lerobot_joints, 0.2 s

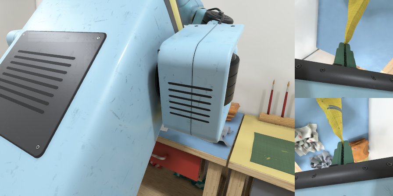R joints 147 -7 -69 55 82 -108 -30, 575 57 1112, 32 1 -95, 95 1 32, 3. L joints 140 42 -63 84 86 -115 -48, 576 291 1113, 31 0 -95, -95 -1 -31, 2. Torso joints 293. Base. Camera -276 -323 1058, 85 48 -23, 51 -86 9
{"right_j1.pos": 147.1, "right_j2.pos": -6.7, "right_j3.pos": -69.4, "right_j4.pos": 55.0, "right_j5.pos": 81.6, "right_j6.pos": -108.5, "right_j7.pos": -29.5, "right_grip.pos": 3, "left_j1.pos": 140.4, "left_j2.pos": 41.7, "left_j3.pos": -63.0, "left_j4.pos": 84.4, "left_j5.pos": 85.7, "left_j6.pos": -115.2, "left_j7.pos": -48.0, "left_grip.pos": 2, "t1.pos": 293.3, "forward.pos": 0.0, "left.pos": 0.0, "turn_left.pos": 0.0}

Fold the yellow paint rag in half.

{"right_j1.pos": 147.1, "right_j2.pos": -6.7, "right_j3.pos": -69.3, "right_j4.pos": 55.0, "right_j5.pos": 81.6, "right_j6.pos": -108.5, "right_j7.pos": -29.5, "right_grip.pos": 5, "left_j1.pos": 140.4, "left_j2.pos": 41.7, "left_j3.pos": -63.0, "left_j4.pos": 84.5, "left_j5.pos": 85.7, "left_j6.pos": -115.1, "left_j7.pos": -48.0, "left_grip.pos": 0, "t1.pos": 293.3, "forward.pos": -7.1, "left.pos": 32.4, "turn_left.pos": 0.0}
